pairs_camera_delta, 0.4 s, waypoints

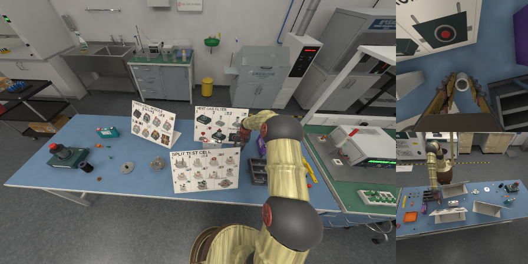R 309 130 1024, 1 65 76, 96 20 -19, 34. Base. Camera 918, 0 -66 -75

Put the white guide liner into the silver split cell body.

position x=-47 y=-44 z=-63 rotation rx=-0.1 ry=+0.0 rz=+0.0 grip=-10
